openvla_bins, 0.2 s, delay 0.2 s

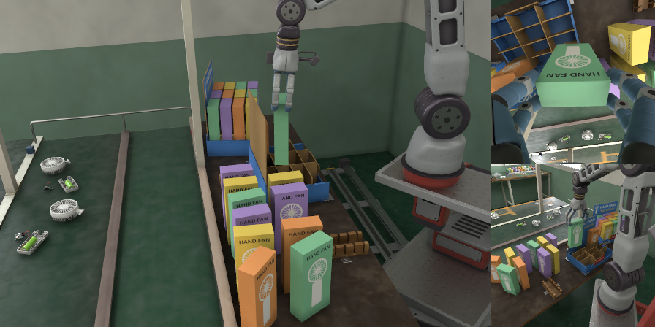R 102 -179 1363, -6 88 48, -8 48 -88, 81, tips 18 -48 146, 18 49 147, -18 49 147, -18 -48 146. Base. Camera 834, -4 -88 -47

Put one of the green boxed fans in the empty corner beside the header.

123 134 139 127 113 122 134 128 128 128 128 128 128 128 128 128 128 128 128 128 128 128
